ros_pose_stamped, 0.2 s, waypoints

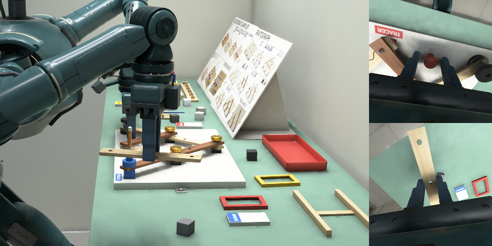R 307 -411 139, -1 -1 -100, 25 97 -1, 24. L 281 113 17, 0 0 -100, 0 100 0, 44. Base. Camera 260 -1401 442, 10 96 -25, 100 -10 2
right_pose: {position: {x: 0.3074, y: -0.4115, z: 0.1390}, orientation: {x: -0.128, y: -0.992, z: 0.004, w: 0.003}}
right_gripper: {position: 0.0245}
left_pose: {position: {x: 0.2813, y: 0.1129, z: 0.0173}, orientation: {x: 0.001, y: -1.000, z: -0.002, w: 0.000}}
left_gripper: {position: 0.0440}
base: {forward: 0.0000, left: 0.0000, turn_left: 0.000}

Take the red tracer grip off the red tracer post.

right_gripper: {position: 0.0186}
left_pose: {position: {x: 0.2813, y: 0.1128, z: 0.0174}, orientation: {x: 0.001, y: -1.000, z: -0.001, w: 0.000}}
left_gripper: {position: 0.0457}
base: {forward: 0.0001, left: 0.0000, turn_left: 0.000}
